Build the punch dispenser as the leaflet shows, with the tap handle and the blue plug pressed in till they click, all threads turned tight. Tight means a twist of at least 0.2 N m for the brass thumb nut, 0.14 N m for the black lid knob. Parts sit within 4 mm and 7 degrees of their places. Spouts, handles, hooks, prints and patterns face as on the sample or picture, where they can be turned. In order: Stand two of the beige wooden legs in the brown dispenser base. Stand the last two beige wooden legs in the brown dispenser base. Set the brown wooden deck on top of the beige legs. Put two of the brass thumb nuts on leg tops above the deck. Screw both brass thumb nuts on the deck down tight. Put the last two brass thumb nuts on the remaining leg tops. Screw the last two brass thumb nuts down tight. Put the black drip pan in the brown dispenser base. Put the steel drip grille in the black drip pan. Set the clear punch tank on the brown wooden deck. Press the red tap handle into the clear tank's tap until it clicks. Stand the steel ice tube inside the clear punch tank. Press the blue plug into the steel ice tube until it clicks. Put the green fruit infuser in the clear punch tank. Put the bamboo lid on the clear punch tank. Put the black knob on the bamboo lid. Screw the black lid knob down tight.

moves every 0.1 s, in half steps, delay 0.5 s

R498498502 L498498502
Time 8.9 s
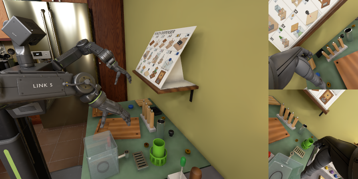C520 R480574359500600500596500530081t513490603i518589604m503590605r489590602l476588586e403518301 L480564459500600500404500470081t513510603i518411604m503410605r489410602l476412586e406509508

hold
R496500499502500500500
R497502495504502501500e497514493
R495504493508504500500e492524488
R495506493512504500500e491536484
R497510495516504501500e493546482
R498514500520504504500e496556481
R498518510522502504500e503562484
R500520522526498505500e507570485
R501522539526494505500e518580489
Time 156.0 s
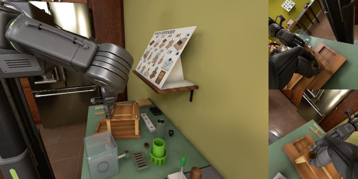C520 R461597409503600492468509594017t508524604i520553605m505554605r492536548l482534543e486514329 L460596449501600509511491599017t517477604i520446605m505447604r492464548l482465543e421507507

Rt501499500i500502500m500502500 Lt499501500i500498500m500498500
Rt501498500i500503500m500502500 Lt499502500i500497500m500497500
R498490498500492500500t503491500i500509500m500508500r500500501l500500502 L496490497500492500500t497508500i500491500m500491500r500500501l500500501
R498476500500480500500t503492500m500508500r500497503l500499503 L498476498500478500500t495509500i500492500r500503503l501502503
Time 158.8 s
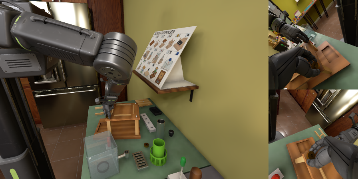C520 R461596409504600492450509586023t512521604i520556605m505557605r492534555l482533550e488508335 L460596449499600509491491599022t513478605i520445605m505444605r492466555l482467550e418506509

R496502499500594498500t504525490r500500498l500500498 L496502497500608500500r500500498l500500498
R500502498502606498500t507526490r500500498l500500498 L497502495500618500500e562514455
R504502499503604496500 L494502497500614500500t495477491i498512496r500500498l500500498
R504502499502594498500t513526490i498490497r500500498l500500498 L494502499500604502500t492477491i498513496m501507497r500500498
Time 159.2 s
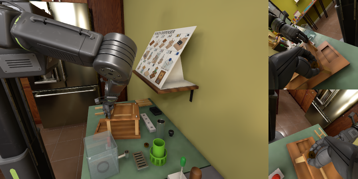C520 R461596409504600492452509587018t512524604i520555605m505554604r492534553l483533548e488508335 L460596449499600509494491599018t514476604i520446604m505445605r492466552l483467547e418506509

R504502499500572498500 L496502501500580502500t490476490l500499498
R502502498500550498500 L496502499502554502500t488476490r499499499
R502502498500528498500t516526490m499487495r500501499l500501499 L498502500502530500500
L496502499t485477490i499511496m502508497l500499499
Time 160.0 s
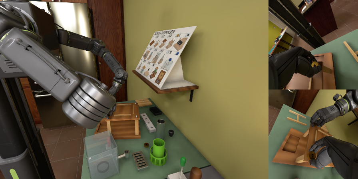C520 R461597409496600492537509592017t504525603i521552604m505555605r492533549l482533544e474532320 L460597449507600505581491558014t523474603i519447605m503447604r492466548l482466543e432509498

Rt511514497i498495499m500493498 L501500494500500500500t494490497i499503499m500505498
R498500498500500500500t499500500i501500500m500500501r501499501l500499501 L498500498500498500500t500500501i499500500m500501500r500501501e504494499
Rt500499500i500501500m500501500l500499501 L496500499t500501500i500499500m500499500e502496500
Rt500499500i500501500m500502500 Lt499501500i500498500m500499500
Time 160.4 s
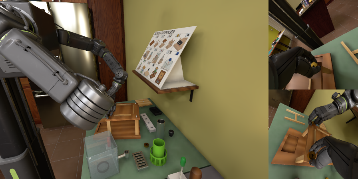C520 R461597409497600492540509591017t505524603i521552604m505555605r492534548l482534544e473533320 L459597450507600505583491555013t520473603i520449604m505446604r491465548l482465543e433509498

Rt501498500i500502500m500502499 Lt499501499i500498500m500498500
Rt501497500i500502500m500503500 L498498500t499502500i500497500m500497500
R498490500500492500500t504490500i500510500m500508500r500500502l500500501 L498490498500492500500t496510501i500491501m500491500r500500502l500502502
R498476500500480500500t506492501i500511500r499501504l500500503 L499476494500480500500t493512501i500491501r500499504l500502505
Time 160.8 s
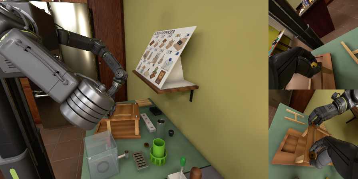C520 R461597409497600492540509591019t504523603i521553605m505556605r492534548l482534543e473533320 L459597449507600505582491556015t521475604i519448604m505445604r492465548l482465543e433509498

R500472500500458500500t506495501i499508500m500504500r499500504 L499470494500458500500t492511501i500492501r500500504l500501503
R500478500500436500500t505499501m500501500r499499503l501499505e545436511 L499478496500430500500t495504501m500498501l500500502
R498488500500418500500i499500500r500499503e552422524 L500488498500408500500t498500500r500500502l500500501e452490538
R496496499500410500500r500500502e558412539 L500496498500396500500i500499500r500500502e448490539
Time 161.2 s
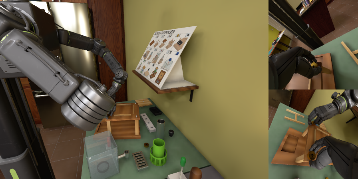C520 R461597409496600492540509591024t504521603i521556605m505559605r493534548l482534544e473533320 L459597450507600505582491556020t521476603i520446604m505442605r492466548l482465543e433508498

R496498499500408500500 L500498500500392500500l500500501
R498498498500406502500r500500501 L500498500498390498500t499500500r500500502l501500501
R502496498500424500500r500500501 L498498498498410498500l501500501
R504496501502452500500 L498498498496444497500l500500501e479486514
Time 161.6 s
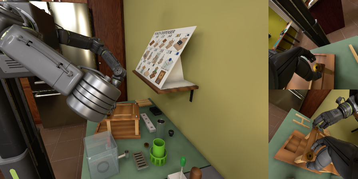C520 R461593409499600491515509599038t511514604i520565605m505565605r492533553l482533548e477528320 L459593449505600507564491576039t513487605i520437605m505435605r492466552l482467546e429506501

L498498498498474500500l500500501
R500498498 L499498496l500500502
hold
hold
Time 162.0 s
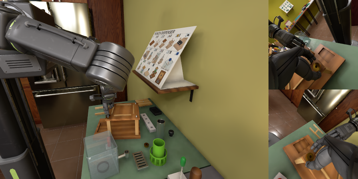C520 R460593409503600491462509592038t512514605i520565605m505565605r492533555l482533550e486513328 L459593449500600510508490599038t513486604i520436605m505435606r492466554l482467548e421505508

hold
R496514497t501503500i500498500m500498500 L500514498t500497500i500502500m500503500
R496528497t501509500i500492500m500492500 L501526494t500492500i500508500m500509500
R497526495t500512500i500489500m500488500 L501524494t500488500i500511500m500513500
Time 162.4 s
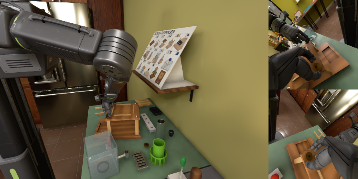C520 R461593409505600493449509586038t512514605i520565605m505565605r492534555l482533550e489506334 L459593449499600509490491599038t512486604i520436605m505435606r492466555l482467549e418503510

R498512498t500510500i500489500m500489500 L501512494t500493500i500506501m500506500
R498502498500502500500t500506498i499498499m500498499 Lt501492498i500502499m500503498l500500499
Rt501515495i499497498m500496497r500500498l500500498 Lt502482494i499505498m499506496r500500498l500500498
Rt502524490i498493497m500491495 L498498498500502500500t503472489i499510496m499511494l501500498
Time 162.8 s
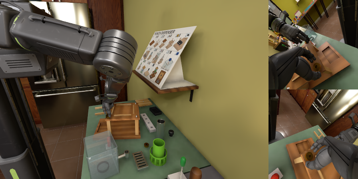C520 R461594409504600493449509586036t512515605i520564605m505564605r492534555l482533550e489507334 L460594449499600509490491599036t513485604i520437605m505437606r492466555l482467550e418503510

R498498498500506500500t503526489i499490497m500489495r500500497l501500498 L499498496500508500500i499511496r500500498l501500498
R496498499500526500500l501500498 L497498495500538500500t502472489i499513496m500511496r500500498l501499498
R496500499500550500500t502526490i498488497m499487495r500500498 L495500495500572500500r500500498
R496500499500568500500r500500498l500500498 L495500495500596500500i498512496r500500498l500500498
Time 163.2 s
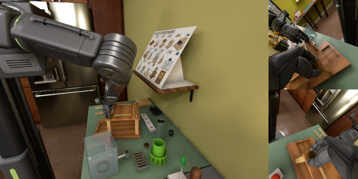C520 R461596409504600492450509586021t513522605i520555605m505556605r492534555l482533550e488509334 L460596448499600509490491599022t513479605i520444605m505445605r492466555l482467550e419505509

R500502500500576498500t504526489i498490497r500500498l500500498 L495502495500606500500t499473489r500500498l500500498e555516459
R502502498500574498500t507527489r500500498 L495502495500604500500t496473489r500500498
R504502499500568498500 L497502495500594502500
R506502499500552498500t512527489m499485494r500501498l500501498 L496502497500572502500t492473489m500508497r500500498l500500498
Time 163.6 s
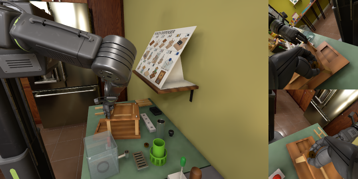C520 R461597409503600492456509590018t513524604i520554604m506556604r492533552l483533547e488510333 L460596449500600509502491600018t514477604i521446604m505447604r492466552l483467547e420505508

R504502499500536498500 L498502498500550502500t489474489
R504502499500520498500t516526489 Lt486474489r500499498l500499499
L498502500500514500500t484475489i499512496l500499499
Rt518526489r500501499l500501499 L498502498
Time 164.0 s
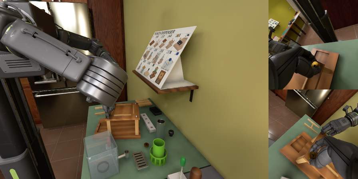C520 R460597409500600491495509599017t505525603i520552604m505557605r492533550l482533545e482521324 L460597448506600508555490583016t521476604i520447604m505449603r492466550l482466545e427508503

Lt482476489r499499499
Rt519527488i497492497m499484493
hold
Rt509514496i498494498m500493498 L498500498t492488496i499505498m501504498
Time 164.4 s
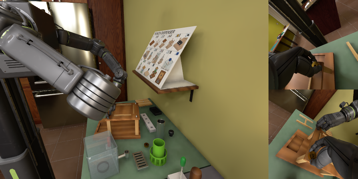C520 R460597409498600491514509599016t504526603i521552604m505557605r492534548l482534543e477527321 L460597448507600506575491566013t524474603i520446604m504450603r492465548l482466543e431509499

R492500499t497500500i501498500m501502501 Lt501500500i500501500m500501500r501500500
R490500498500500500500t497499500i501499500m501503501 L496500499t500501500i500499500m500499500
Rt498499499i500500499m500504500 L496500499500500500500t499502500i500499500m500498500
Rt500498500i500501500m500503500 Lt498502500i500498500m500497500
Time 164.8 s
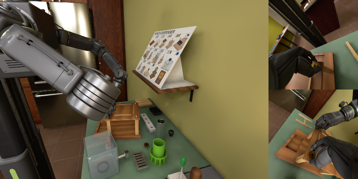C520 R461597409499600491515509598017t508525603i521554604m505555604r492535547l482535543e477527321 L460597449507600506576491565013t524473603i520447604m504449604r491464547l482465543e432509499

Rt500497500i500502500m500503500 Lt498503500i500498500m500497500
R496498499t503491501i500508501m500509501r500499503l500499502 Lt493510501i500492501m500490501r500501503l500500502
Rt505492501i499508501m500510501l500499504 L498498500t490511501m501488501l500501502
Rt506494501i499505501m501510501 Lt487510501i499495501m502492501r500503504l500502505
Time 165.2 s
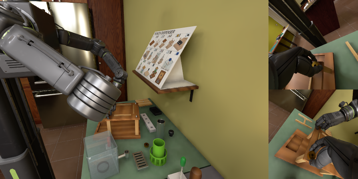C520 R461597409499600491515509598020t505524603i522555605m505557605r492535547l482535543e477528321 L460597448507600506576491564016t526475603i521445604m503449604r492464547l482465543e432509499

Ri499503500m501508500r500500505 Lt492503501i499498500r499501505l500501503
Rt503500500i499502500m500507500l500499504 Lt496499500
Ri499502500m500506500 Ll500500501
R500498500t501497500i499504500m499508500l501499502 L498496502t500501500i500497500m500498500r500500502l500500501
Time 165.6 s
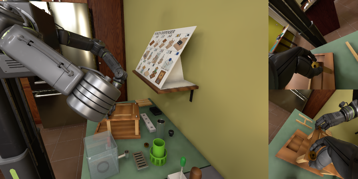C520 R460597409499600491515509598030t506519604i521560605m505562605r492534549l482534543e477528321 L460597448507600506576491565027t522481604i521440605m503442604r492465549l482465544e431509499

R507480495t501494500i500507500m499512500r499500501l500500501 L499476504500496500500t500505500i500494500m500494500e501482506
R519460483 L500456508500490500500r500500501l501500501
R547458458500498500500i500503500m499509500 L504452519500478500500l501500501
R574470431500496500500m499500500r500500501 L508460532500466500500
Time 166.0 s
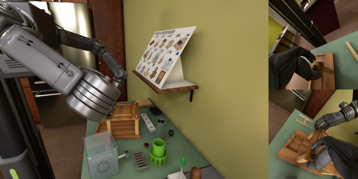C520 R460597409499600491515509598038t511515604i520564605m506567605r492534554l482533548e477528321 L460597448507600506576491565037t513486604i520437605m505436605r491466554l482467547e431509499

R596484414500494500500i500499500m500493501 L511470541500456500500l500500501
R608494413500492500500m500491501e507418442 L512474545500452500500l500500501
R618508427500490500500 L512478545500450500500
R626520447500488500500m500496500 L513484547500450500500
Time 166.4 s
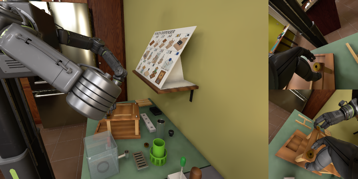C520 R462593407499600491515509599051t512510604i520570605m505578605r491534555l482533550e477526319 L460592450507600506574491567046t513489604i520431605m505431605r492467555l482467548e431506500

R632536470500486500500 L512498545500450500500e468490520
R632548491500486498500 L512510543500450500500e473498515
R621568505500486498500 L515526541500450498500
R604588510500488498500 L513538537500450498500
